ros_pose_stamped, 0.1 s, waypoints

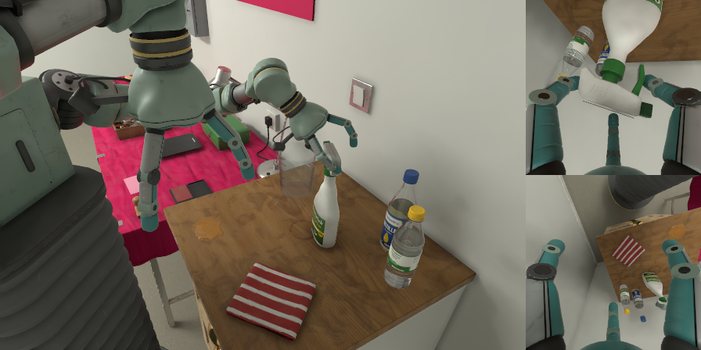R 453 7 425, 0 0 -100, 0 100 0, 142, tips 0 -82 147, 71 41 147, -71 41 147. L 614 414 253, 68 7 -73, -64 55 -54, 84, tips 0 54 147, 45 -30 147, -37 -21 146. Camera 662 -305 675, -26 78 -56, 95 30 -2
right_pose: {position: {x: 0.4526, y: 0.0069, z: 0.4251}, orientation: {x: 0.000, y: -1.000, z: 0.001, w: 0.001}}
right_gripper: {position: 0.1421}
right_thumb: {thumb_x: 0.0000, thumb_y: -0.0818, thumb_z: 0.1467}
right_index: {index_x: 0.0707, index_y: 0.0408, index_z: 0.1467}
right_middle: {middle_x: -0.0707, middle_y: 0.0408, middle_z: 0.1467}
left_pose: {position: {x: 0.6143, y: 0.4139, z: 0.2533}, orientation: {x: -0.454, y: 0.812, z: -0.144, w: 0.337}}
left_gripper: {position: 0.0841}
left_thumb: {thumb_x: 0.0000, thumb_y: 0.0537, thumb_z: 0.1469}
left_index: {index_x: 0.0454, index_y: -0.0295, index_z: 0.1469}
left_middle: {middle_x: -0.0367, middle_y: -0.0211, middle_z: 0.1459}

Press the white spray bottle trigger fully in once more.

right_pose: {position: {x: 0.4524, y: 0.0070, z: 0.4248}, orientation: {x: 0.000, y: -1.000, z: 0.000, w: 0.001}}
left_pose: {position: {x: 0.6144, y: 0.4131, z: 0.2520}, orientation: {x: -0.450, y: 0.814, z: -0.147, w: 0.336}}
left_gripper: {position: 0.0267}
left_thumb: {thumb_x: 0.0000, thumb_y: 0.0248, thumb_z: 0.1407}
left_index: {index_x: 0.0124, index_y: -0.0061, index_z: 0.1370}
left_middle: {middle_x: -0.0116, middle_y: -0.0067, middle_z: 0.1369}
